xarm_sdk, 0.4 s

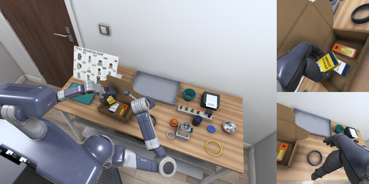R 454 -254 249, 2 21 -98, 96 -28 -4, 96, tips 15 -12 123, 21 106 124, 4 106 125, -13 107 122, -28 104 102. L 504 7 111, 0 1 -100, -83 55 1, 42, tips 15 -16 124, 21 -74 125, 4 -74 125, -13 -73 122, -28 -71 109. Base. Camera -63 -433 1123, 56 23 -80, 39 -92 1
right.set_servo_cartesian([454.2, -253.7, 249.1, -177.6, -11.9, 73.4])
right.set_gripper_position(850)
right.move_thumb(15.0, -12.0, 123.1)
right.move_index(21.1, 105.7, 124.2)
right.move_middle(4.0, 106.3, 125.3)
right.move_ring(-12.5, 106.7, 121.6)
right.move_little(-28.1, 104.4, 102.2)
left.set_servo_cartesian([504.4, 6.9, 110.7, 179.5, 0.6, -123.4])
left.set_gripper_position(376)
left.move_thumb(14.7, -16.1, 124.2)
left.move_index(21.2, -73.6, 125.2)
left.move_middle(3.9, -73.5, 125.3)
left.move_ring(-12.6, -73.0, 122.0)
left.move_little(-28.0, -70.9, 109.3)
base.move(0.0, 0.0, 0.0)

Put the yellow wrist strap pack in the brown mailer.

right.set_servo_cartesian([454.2, -254.2, 248.9, -177.6, -11.9, 73.4])
left.set_servo_cartesian([507.2, -35.2, 65.3, 179.7, 0.4, -112.5])
left.set_gripper_position(245)
left.move_thumb(14.5, -28.1, 122.4)
left.move_index(21.1, -67.3, 124.2)
left.move_middle(3.9, -71.1, 124.8)
left.move_ring(-12.4, -70.4, 121.6)
left.move_little(-28.0, -70.7, 109.3)
base.move(-0.1, -0.1, 0.0)
